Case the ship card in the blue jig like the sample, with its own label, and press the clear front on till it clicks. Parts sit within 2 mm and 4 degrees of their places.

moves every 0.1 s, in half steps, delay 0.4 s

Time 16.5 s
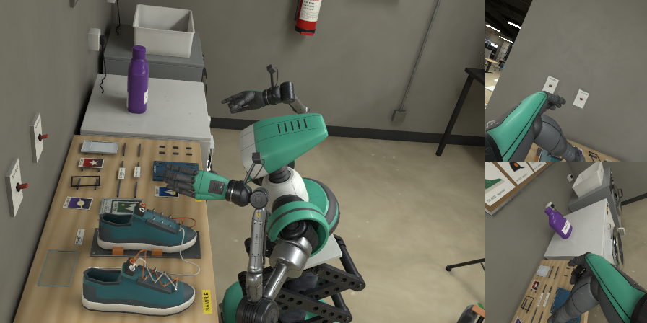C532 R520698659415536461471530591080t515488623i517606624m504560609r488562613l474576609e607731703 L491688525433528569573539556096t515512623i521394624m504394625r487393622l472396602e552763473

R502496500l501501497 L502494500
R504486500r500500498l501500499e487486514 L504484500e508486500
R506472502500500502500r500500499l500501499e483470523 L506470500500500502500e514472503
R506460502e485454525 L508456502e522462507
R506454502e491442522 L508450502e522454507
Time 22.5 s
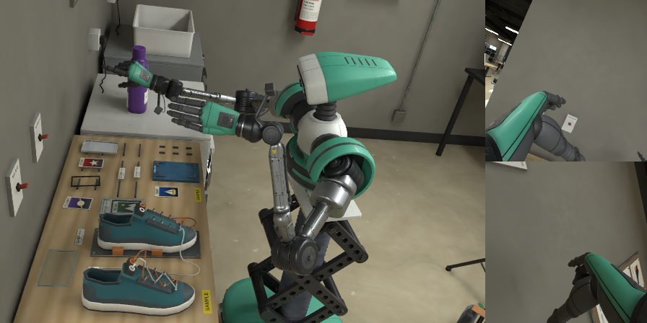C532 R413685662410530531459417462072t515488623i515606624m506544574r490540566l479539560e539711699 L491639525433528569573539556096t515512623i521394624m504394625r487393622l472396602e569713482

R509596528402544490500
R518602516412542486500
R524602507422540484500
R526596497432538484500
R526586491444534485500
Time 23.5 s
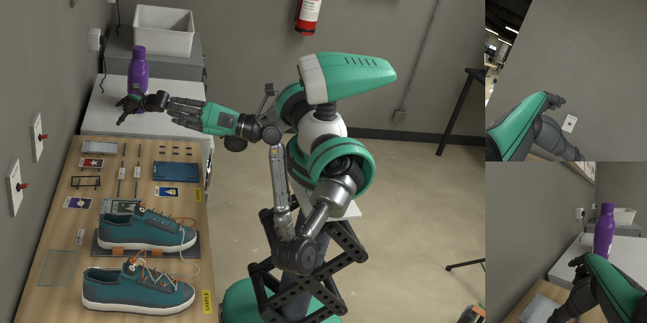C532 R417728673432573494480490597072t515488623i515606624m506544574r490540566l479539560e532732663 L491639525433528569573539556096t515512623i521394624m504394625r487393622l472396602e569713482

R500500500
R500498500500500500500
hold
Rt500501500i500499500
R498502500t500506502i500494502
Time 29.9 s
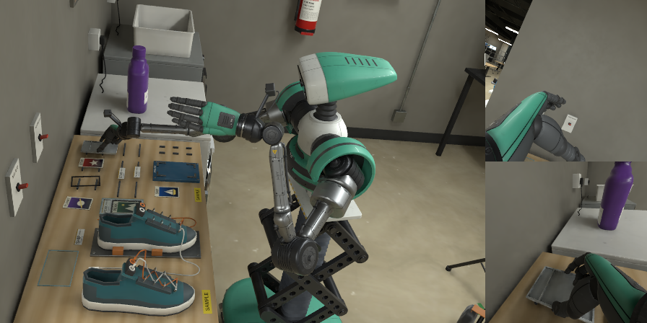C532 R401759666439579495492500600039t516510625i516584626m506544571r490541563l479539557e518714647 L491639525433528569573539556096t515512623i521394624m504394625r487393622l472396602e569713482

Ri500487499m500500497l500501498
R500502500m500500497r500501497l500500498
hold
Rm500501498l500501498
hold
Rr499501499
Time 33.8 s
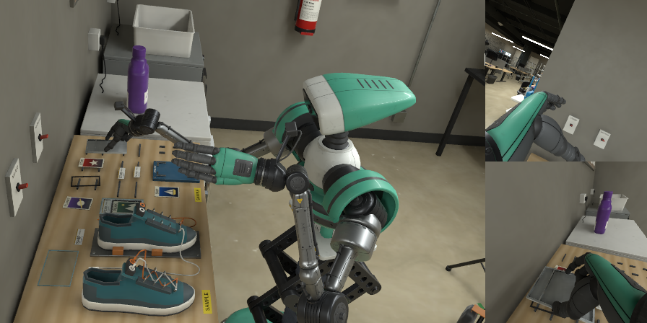C532 R421722604440579489482500598040t516509625i515584625m506545563r490542556l478542551e524730608 L500639468426528561567539563096t515512623i521394624m504394625r487393622l472396602e581713437

B507535512
B505524508
B503512504
hold
hold
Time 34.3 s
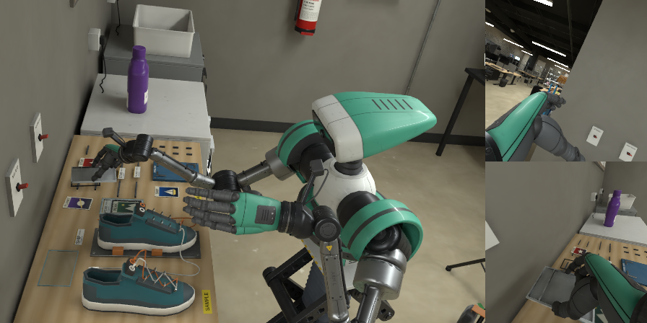C532 R421721563440579485476500597040t516509625i515584625m506545563r490542556l478542551e524730572 L509639432422527556563539568096t515512623i521394624m504394625r487393622l472396602e592713406

hold
hold
hold
hold
hold
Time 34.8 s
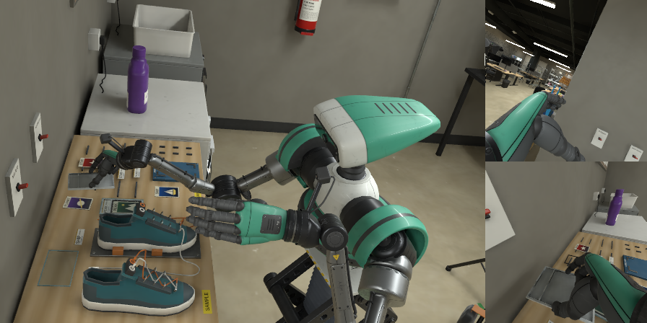C532 R421722557441579485475500597040t516509625i515584625m506545563r490542556l478542551e524730564 L510639427422528556562539568096t515512623i521394624m504394625r487393622l472396602e594713399

hold
R511502517
R522506531500502500500
R537510550
R546514563498504498500
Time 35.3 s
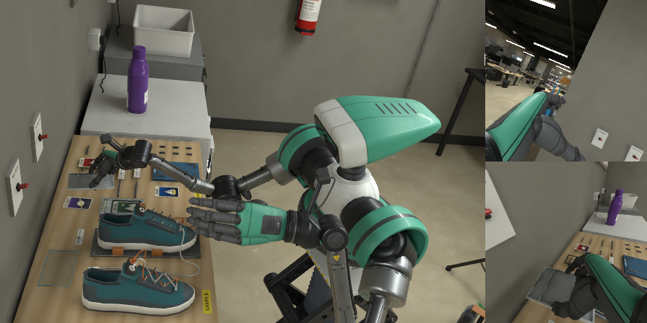C532 R421722557441579484475500597040t516509625i515584625m506545563r490542556l478542551e524730564 L510639427422528556562539568096t515512623i521394624m504394625r487393622l472396602e594713399

R555516579496504497500
R560518586496504497500
R563520589498506498500
R563522589498506498500e557530553
R563524589498506498500
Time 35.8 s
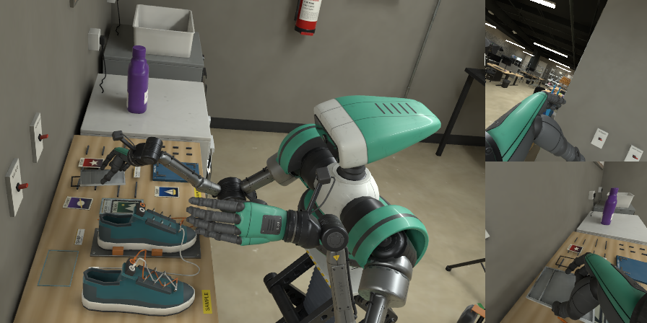C532 R429724568441579485477501597040t516509625i515584625m506545563r490542556l478542551e529735570 L510639427422528556562539568096t515512623i521394624m504394625r487393622l472396602e594713399

R563522591498504498500
R565524589498504498500
R565524589498506498500
R564526587498506498500
R564526587498506498500
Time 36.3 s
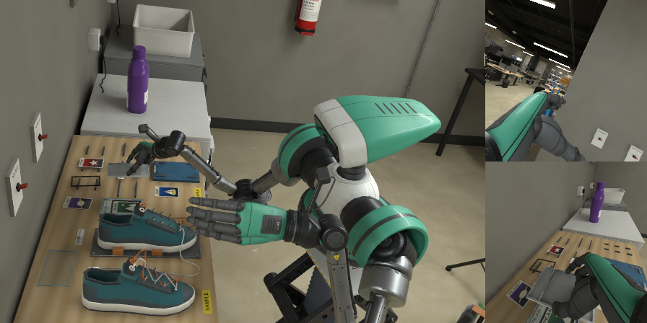C532 R444729588441580486480503598040t516509625i515584625m506545563r490542556l478542551e543744582 L510639427422528556562539568096t515512623i521394624m504394625r487393622l472396602e594713399

R564528587498506498500e565512522
R564530587
R564532587498504498500
R562536584498506498500
R554534573
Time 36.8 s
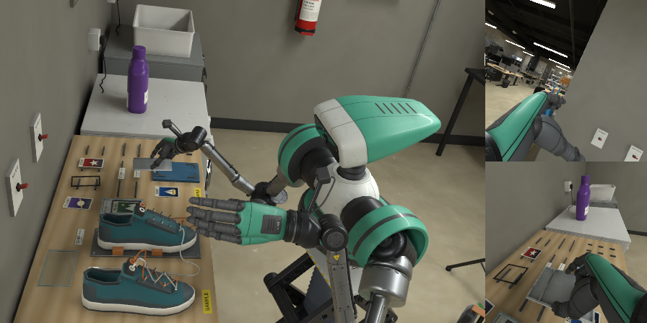C532 R462736612442580487484505599040t516509625i515584625m506545563r490542556l478542551e559749589 L510639427422528556562539568096t515512623i521394624m504394625r487393622l472396602e594713399

R545534560500504498500
R533532546
R526530532
R515522517500502500500
R507516507
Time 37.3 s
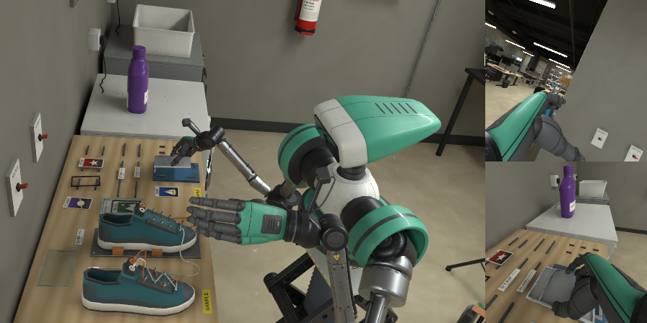C532 R476744633442581487487506599040t516509625i515584625m506545563r490542556l478542551e575751591 L511639427422528556562539568096t515512623i521394624m504394625r487393622l472396602e594713399

R502508502
hold
hold
R496506499500498498500e503498507
R493514496e505498505
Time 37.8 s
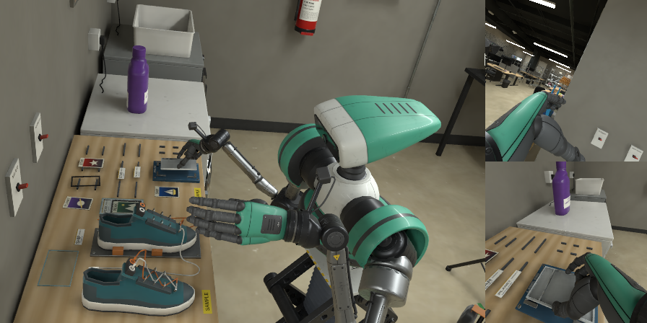C532 R481750639443581488488506599040t516509625i515584625m506545563r490542556l478542551e581752590 L511639427422528555562539568096t515512623i521394624m504394625r487393622l472396602e594713399

R493516496
R496512497
R500510500
R500512500
R496508499
R494504499
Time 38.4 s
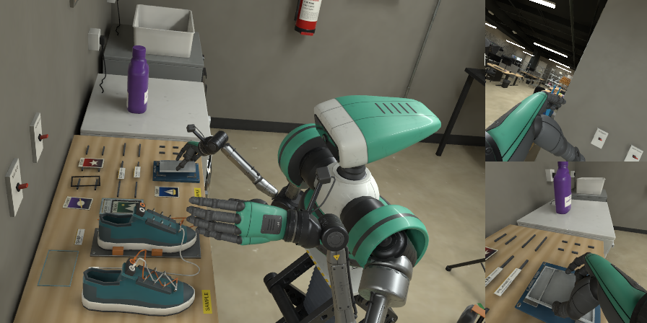C532 R480752638444582488488506599040t516509625i515584625m506545563r490542556l478542551e581752591 L510639427422528555562539568096t515512623i521394624m504394625r487393622l472396602e594713399

R496502499502500502500
R498504500501500504500
R500502500499500506500
R501502504499500506500
R501502506
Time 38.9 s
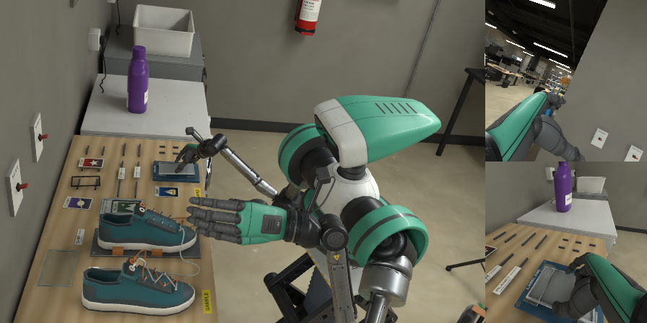C532 R479755638444582488488506599040t516509625i515584625m506545563r490542556l478542551e581752590 L511639427422528555562539568096t515512623i521394624m504394625r487393622l472396602e594713399

R502502509
R501500504504500501500
R502502500508500502500
R500504498510500502500e516500501
R500506498510500502500e519496508
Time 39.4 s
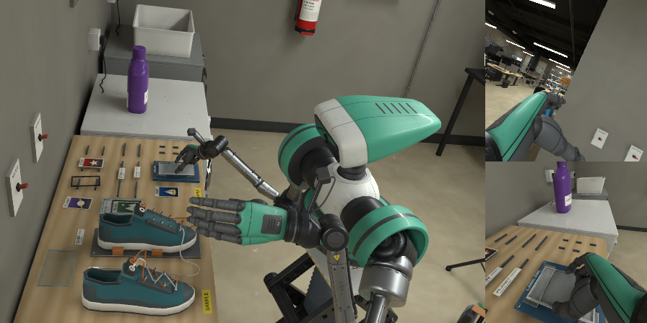C532 R479755639440579488487506599040t515509625i515584625m506545563r490542556l478542551e583752589 L511639427422528555562539568096t515512623i521394624m504394625r487393622l472396602e594713399

hold
hold
hold
Rt500514499r500501500
Rt500510500i501492500m500500502r500500502l500499501
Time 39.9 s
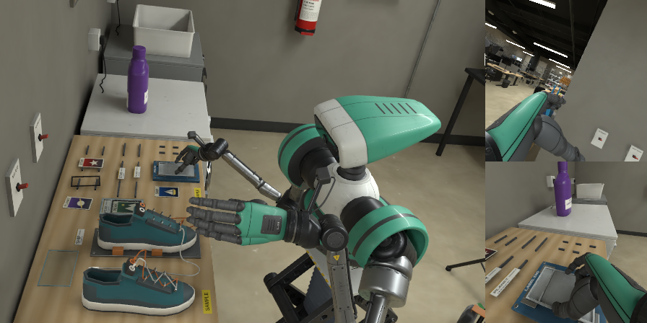C532 R479756639440579492487500599040t516509625i515583625m506545563r490542556l478542551e585752589 L510639427422528556562539568096t515512623i521394624m504394625r487393622l472396602e594713399

Rt500502500i500501500m500499507r500499503l501498505
Rt500496500i500506500m500499507r500498508l500499506
Rt499495500i499507500m500500506r500499505l501498507
Rt499494500m500500506r500500502
Rt499496499i500502500m500500504r500500502
R500496498t499497499
R502490498r500500502
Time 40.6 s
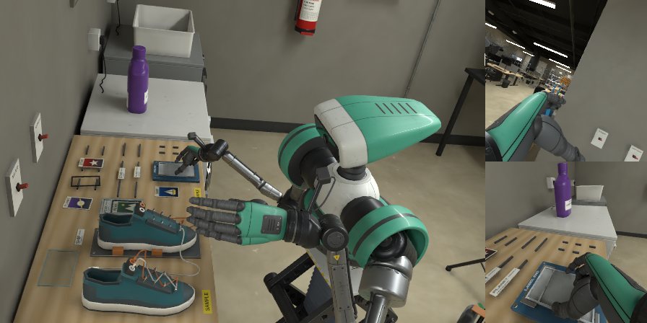C532 R479756639439579493487499599041t516508625i515585626m506544569r490541560l478540555e586752589 L511639427422528555562539568096t515512623i521394624m504394625r487393622l472396602e594713399

R506480501t499499500r500500502
R516472503t500501500
R536470505r500499501e528492514
R553472509e554482525
R553474509e556480524
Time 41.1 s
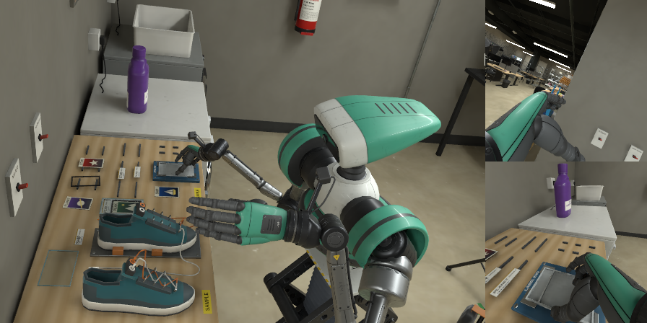C532 R479755639439579493487499599049t515502624i515590626m506544574r490541565l479539559e586752589 L510639427422528555562539568096t515512623i521394624m504394625r487393622l472396602e594713399

R543478507e547482520
R524490503500500500500e528488512
R508496502e513494507
hold
hold
